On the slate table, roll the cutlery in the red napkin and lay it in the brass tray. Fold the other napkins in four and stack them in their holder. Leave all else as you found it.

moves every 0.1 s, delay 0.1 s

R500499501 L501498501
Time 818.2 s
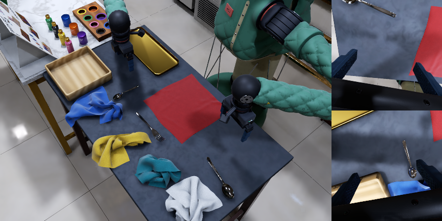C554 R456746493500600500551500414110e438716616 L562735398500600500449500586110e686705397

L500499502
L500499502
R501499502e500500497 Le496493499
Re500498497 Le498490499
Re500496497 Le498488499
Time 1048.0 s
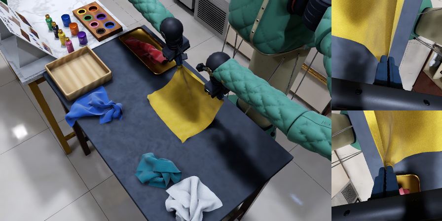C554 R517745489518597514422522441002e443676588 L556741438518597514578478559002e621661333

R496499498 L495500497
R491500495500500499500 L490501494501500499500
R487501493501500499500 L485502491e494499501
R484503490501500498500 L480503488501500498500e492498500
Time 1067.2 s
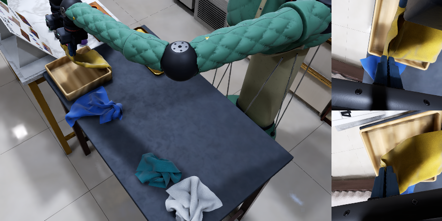C554 R387732505487597478578524558002e454667629 L401729484476597492577524559002e515662411

R482506485498501503500 L482506485498500503500
R482505485498501503500 L482506484497500504500e492509517
R481504485498500504500 L481505484497500504500e494507517
R482503486498500504500 L482503486498500503500e493507519
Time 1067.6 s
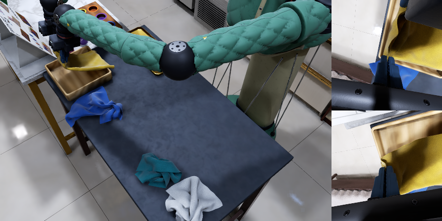C554 R378736499483596476577528557002e451670622 L392733478472595489576529558002e514663414

R485501488498500503500 L485502488498499503500
R491501491498500502500 L491502492
R494498495 L495499495499500502500
hold
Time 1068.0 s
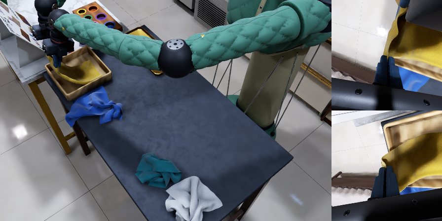C554 R373737496480594474576532556002e450670618 L387734474469594487575532558002e513664416

R501498499
hold
hold
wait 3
R502500500 L502500500
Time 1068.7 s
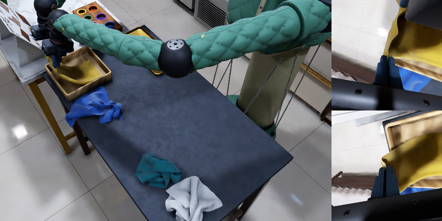C554 R372737495480594474576532556002e450670618 L387734474469594487574533558002e513664416

R503503500 L503502500
R505508501 L505507502500500499500
R506512503501500500500 L508511503
R509514505501500499500 L511514506501500499500
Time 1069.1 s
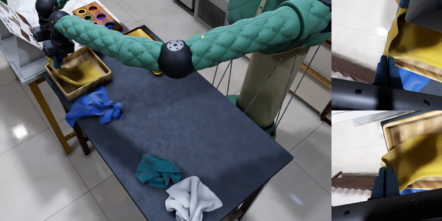C554 R374741496480594474576532556002e450672619 L388737475470594487575532558002e513665416

R512514506501500499500 L515514507
R516511508501500499500 L518510510501500499500
R518508510 L520506511e499508503
R518506511501500499500 L520504513501500499500e500506503
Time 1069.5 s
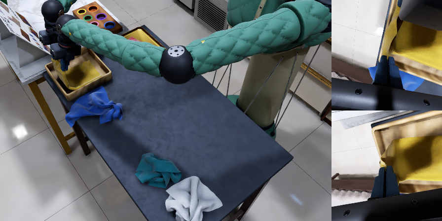C554 R379746499481595475577530557002e452673623 L395743479471595488575530559002e515668414

R518506511 L520504513e499509504
R517505511 L520506512501500499500e499509504
R517506510 L519508511
R516506509501500499500 L518507511
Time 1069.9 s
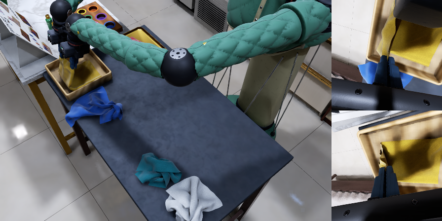C554 R386749504482595476577529557002e454674628 L402746484472595489575529559002e516669411

R516506510 L518507512500500499500
R516507510 L518508512
R515507510500500499500 L518509512501500499500
R515508509 L517511511
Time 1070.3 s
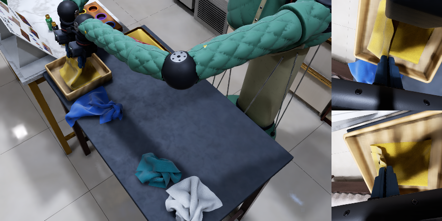C554 R393753509484596476578527557002e457675633 L410750490473596490576528559002e517671410

R514510508 L516513510e498512507
R514512508501500499500 L515514509500501499500e498510507
R513513508e500504499 L514514509501501499500
R512513508 L513516508501500499500
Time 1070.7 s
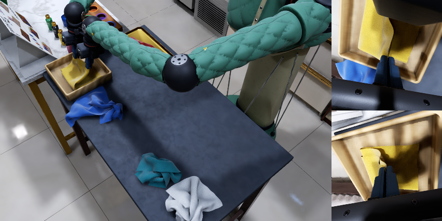C554 R397759512485596477578526557002e459676636 L415756493474596491576527559002e517674410

R511513507 L512516507
R511515507501500499500 L512518508
R510514506 L511518508501500499500
R509513505501500499500 L509517506
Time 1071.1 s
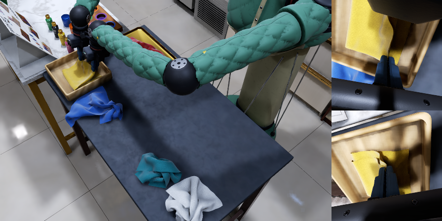C554 R401765515485596478578525557002e460677638 L420764497475596491576525559002e517679411

R507512504 L507514504
R505508502 L506510503
R504504501 L504505501
hold
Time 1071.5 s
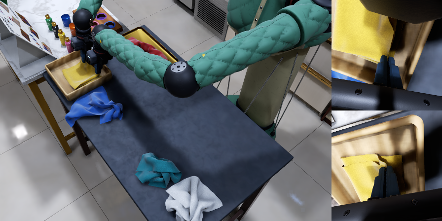C554 R403770516486597478578524557002e461679639 L421769498475597492577525559002e518683411

L502499500
R501498500
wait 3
R502498500500500500509 L501498500500500500510
hold
hold
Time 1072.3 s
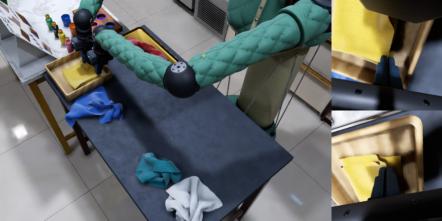C554 R403770516486597478578524557006e461679639 L421770498475597492577525560002e518683412

R501498499
R501496499501500500514 L501496499501500499513
R501493500501499499500 L501493499
R502487500502499497500 L502487500502500498500
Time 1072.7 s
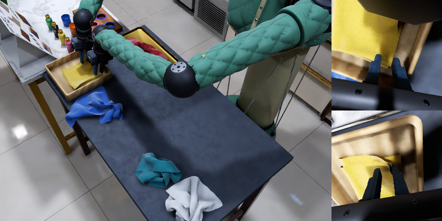C554 R403769516486597479578524558025e460679639 L421769498476597493577523560025e518682411

R503480501504500496500 L504480502503501496500e498496503
R504473501504500495500 L504474501504501495500e498494502
R505469501504500494500 L505470499505500494500e499493500
R506468499505500494505 L508469494505500494505
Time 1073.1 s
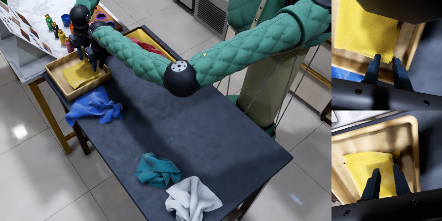C554 R404761517493598483579516559025e459675638 L422761498482598497578516560025e518678409

R507469496505500494500 L510468488505500494500
R511476490505500495500 L515473479504500494500
R515488483505500496500e488498477 L520482470503501495500
R518497477504500498500e487501473 L523490464501501495500
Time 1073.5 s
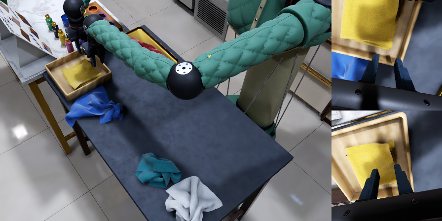C554 R407750514501599490580506560030e456672633 L427749492490599503579506561030e523675399

R519498473503501499500e487503471 L523493462500500496500
R521498472503501500500 L524494462500500497500
R521499471503501500500 L525496461499501497500e519500474
R521499470503501500500 L525497461499501497500e519498475
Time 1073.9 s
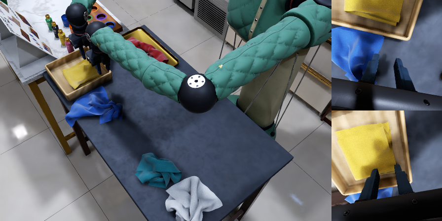C554 R415750503502600495581501559030e452672623 L436747476495600504580502560030e532673386

R520498469502501500500 L524497462499501498500e519497476
R520498469502501501500 L524497462498501498500e520500477
R520498469502501501500 L524497461e520499478
R519498472502501501500 L522498465498500498500
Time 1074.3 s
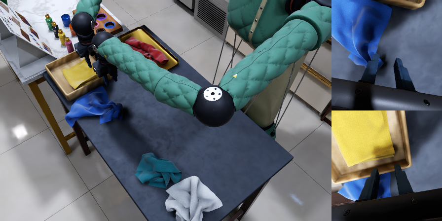C554 R423750490501600498582500558030e448673611 L446746460498600502581501559030e542671373

R515498479 L517499473
R509498487 L511499484499501499500
L506499493
hold
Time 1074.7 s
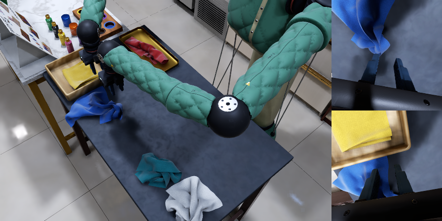C554 R428750482501600500582500557030e446674606 L452747450500600500581500558030e547670368

R501498500
hold
hold
L502499498500501500500
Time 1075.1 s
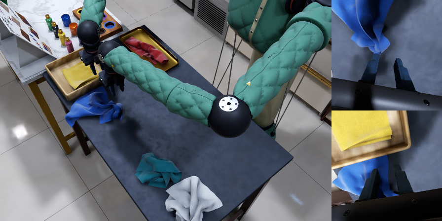C554 R428750482501600500582500557030e446674606 L452747450500600500581500558030e547670368

R502499498500501501500 L503500496500504500500
R502500497 L505502493500508501500
R502501497500501501500 L506505489500512502497
R502504496500501502500 L508509487500515502500
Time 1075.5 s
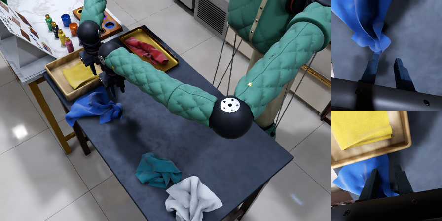C554 R428751481500600500583500556030e446675605 L453748448499600500586501551030e550671366

R502507496499502502500 L508511486500517501500e507506495
R501510496 L507514486499517501500e506507496
R501513497499501501500 L506516488499518502500e505508497
R501517497 L506521491499518501500e502512500
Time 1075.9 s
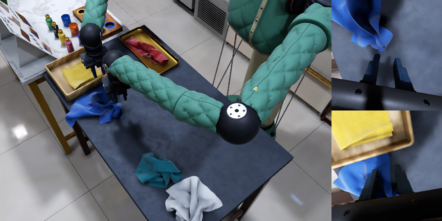C554 R428755479498600499584502555030e446677604 L455753442497600500596503529027e553672363

R500519498 L503522492500517500500e500513502
R500522499 L502524494500515500500e498515504
R500524499 L502524496500512501500
R501522499 L502522498499507501500
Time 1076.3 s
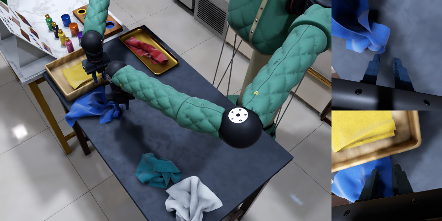C554 R428766479498600498584503554030e447681602 L456765439497600500600503503027e555677363

R501517500 L501517499
R501514500 L501515500500501500500
R501514500 L502514500
R501512500e499505490 L502512500
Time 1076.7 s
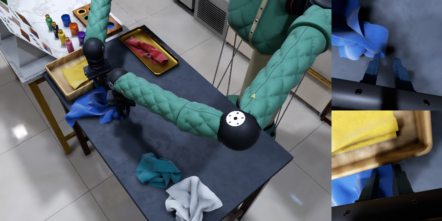C554 R427772479498600498584503554030e447685601 L456772439497600500600503501027e554681364

R501510501e499505491 L501510500
R501506500 L501507500
R502504500 L501504500
R501500500
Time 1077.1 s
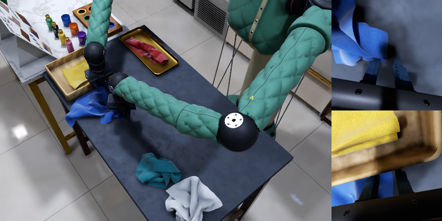C554 R427777479498600498584503554030e447686600 L456776439497600500600503501027e554683365

hold
L502499500
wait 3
R500499499500501500495 L500499500500500500495
R500499499500501500490 L500499500500500500490
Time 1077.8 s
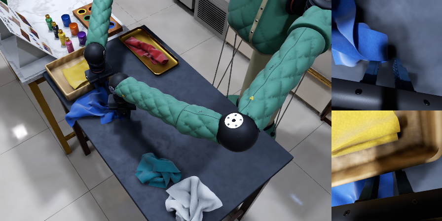C554 R427777479498600498584503554030e447686600 L456776439496600500600504501027e554683365

R500499499 L499499500
R500499499500500500490 L499499499500500500496
R499499498500500500490 L499499500
R499499498501500500497 L499499500500500500493
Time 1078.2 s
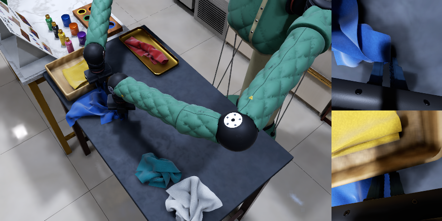C554 R427777478498600498584503554011e447686600 L455776439497600500600503501013e554683365

R499499498 L499499500500500500493
R499499498500500501495 L499499499500500500495
R499499498
R499499499 L499499500
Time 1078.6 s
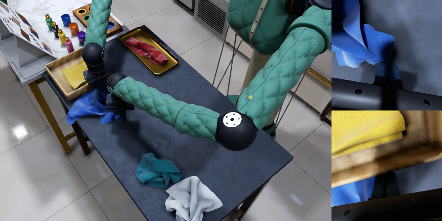C554 R426776478497600498584503554002e447686599 L454776439497600500600503501002e553683366

R499499498 L499499500
R499499498 L499499500
hold
R500499499 L500498499
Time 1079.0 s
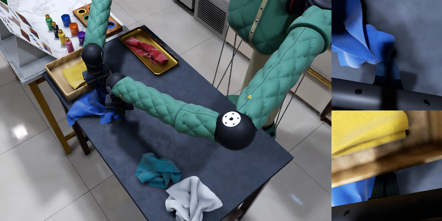C554 R425776477497600498584503554002e447686598 L454776439497600500600503501002e552683366

hold
hold
hold
R502496500500499500500 L502496500500499500500e495498504
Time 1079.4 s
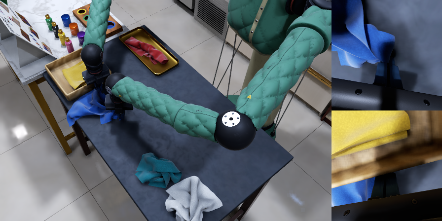C554 R425776477497600498584503554002e447686598 L453776439497600500600503501002e552683366

R503492499500499499500 L502492499500497500500e496497503
R503485499 L504485498500495499500
R504479499501500499500 L506480496500494498500
R506473499502499498500 L507474495500493498500
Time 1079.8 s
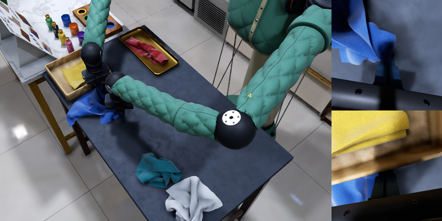C554 R425773477498600498584502554002e446683599 L454772438498600500600502506002e553680365

R508471498 L508472495500492499500
R508468498 L510469495500490499500
R510467498500499499500 L513467493501490499500e506487493
R512464499 L516463492500490499500
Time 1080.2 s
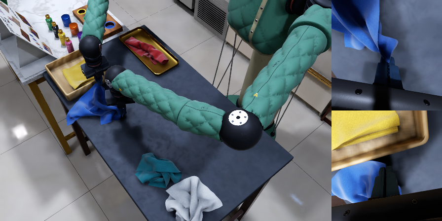C554 R428761476500600500583500555002e446679600 L457761436499600500598501519002e557674361

R514460499500499500500e497485496 L519460492500489500500
R516459500 L521460491500489500500
R518460500501499500500 L523461491501489500500
R519462500501498499500 L525462491500490499500e518484487
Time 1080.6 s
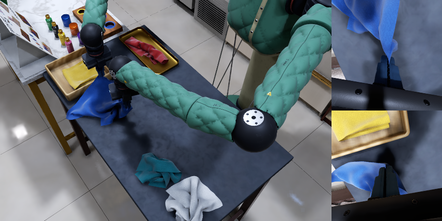C554 R433745476500600500583500556002e445672602 L465745432499600500594501533002e565666354

R520463499 L526463491500491499500e518484488
R522465500500499500500 L527465493500492499500e519485488
R524464499 L529465492500492500500e520485488
R526466499500499500500 L531466493500493500500
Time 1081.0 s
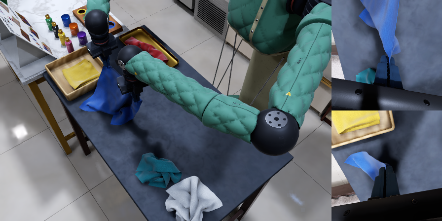C554 R443729476500600500581500558002e445666602 L477729428499600500588501547002e574658348

R529466498 L533465493500493499500
R531466496501499499500 L535466493501494499500
R533468495 L536468494501495499500
R535469495501499499500e497486485 L538469495501495499500e525487491
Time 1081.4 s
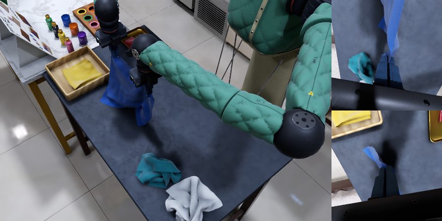C554 R453717475501600500581499559002e444661600 L489717426500600500584500554002e586652343

R537471496501499499500 L538471496501495498500
R540474498501499499500 L541474498501496498500
R541477499501499498500 L542477500501496498500
R541481502502499498500 L543481503
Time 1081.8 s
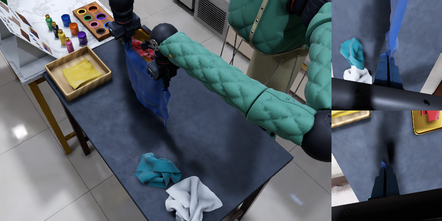C554 R471704473502600501580498560002e443655596 L507704425501600502580498560002e599647338

R541486505502499498500 L543485505501499498500e525495494
R541490508502500498500 L541490508501500497500e522496494
R539492510502500497500 L539492510502500497500e519499496
R537494511502500497500 L538494511502500497500e518502496
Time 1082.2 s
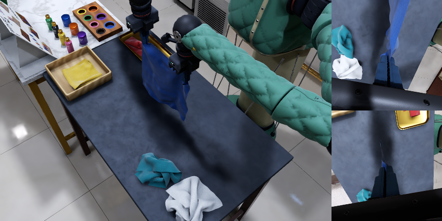C554 R486700475504600503580495560002e443653592 L523700427504600503580495560002e610645336

R536496512502500497500e499497492 L537495512502500497500e516502497
R531497511502500497500e500491493 L530496511502500497500
R523498509502499497500e501475498 L522497509502500497500
R518499508e504456500 L518498508
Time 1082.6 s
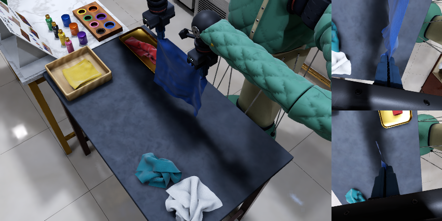C554 R500699479508600506579490560002e443647590 L536699431507600505579491560002e617645335

R514498507501500499500e506453499 L514498507501500498500
R511498506501501499500e506464497 L511498506
R507499505e504481497 L507499504501500499500
L503499502
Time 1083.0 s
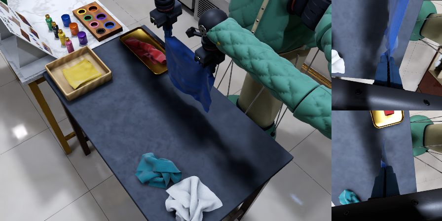C554 R505698482510599507579488560002e445631590 L542698433509599507579488560002e618645334

hold
hold
hold
hold
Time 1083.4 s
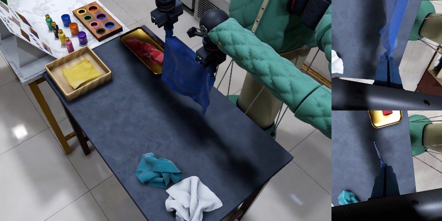C554 R505699482510599507579488560002e445631591 L542698433510599507579488560002e619645334

hold
hold
hold
hold
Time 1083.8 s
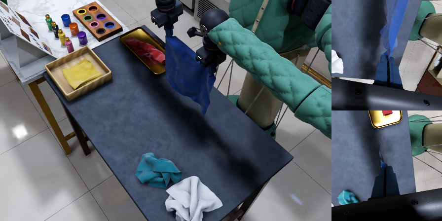C554 R505698482510599507579488560002e445631590 L542698433510599507579488560002e619645334

hold
hold
hold
hold
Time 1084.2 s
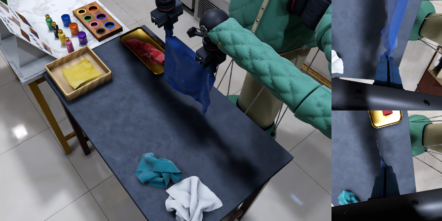C554 R505698482510599507579488560002e445631590 L542698433510599507579488560002e619645334

hold
hold
hold
hold
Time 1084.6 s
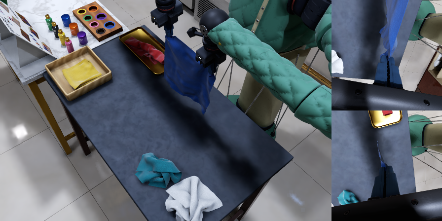C554 R505698482510599507579488560002e445631590 L542698433510599507579488560002e619645334

hold
hold
hold
hold
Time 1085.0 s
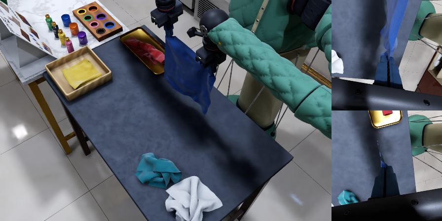C554 R505698482510599507579488560002e445631590 L542698433510599507579488560002e619645334

hold
hold
hold
hold
R498499500 L499499500
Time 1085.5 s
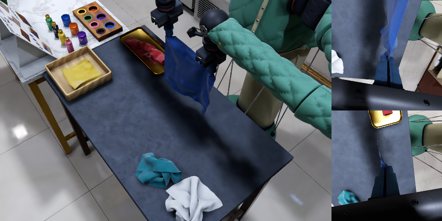C554 R505698482510599507579488560002e445631590 L542698433510599507579488560002e619645334

R495499498 L496499498
R491499495 L491499495499500501500
R486499492500499501500 L486498491
R480500489499500502500 L481499488499500501500
